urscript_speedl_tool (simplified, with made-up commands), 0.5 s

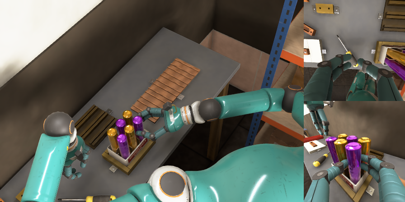R -107 1072 666, -96 26 -8, -8 -1 100, 26, tips 0 -22 145, 12 21 147, -12 21 146. L -282 1032 504, 0 100 -1, 61 1 80, 13, tips 0 16 146, 12 -15 146, -12 -14 147. Base. Camera 1190, -5 81 58, 100 6 0

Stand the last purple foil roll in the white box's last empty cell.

right: speedl(in_tool([-0.003, -0.001, 0.001, 0.00, 0.00, 0.00]), a=5)
right: rq_move(183)
right: set_thumb([0.000, -0.033, 0.009])
right: set_index([0.000, 0.033, 0.007])
right: set_middle([0.000, 0.031, 0.006])
left: speedl(in_tool([0.000, 0.000, 0.000, 0.00, 0.00, 0.00]), a=5)
left: rq_move(226)
left: set_thumb([0.000, 0.000, 0.000])
left: set_index([0.000, 0.000, 0.000])
left: set_middle([0.000, 0.000, 0.000])
set_base([0.000, 0.000, 0.000])
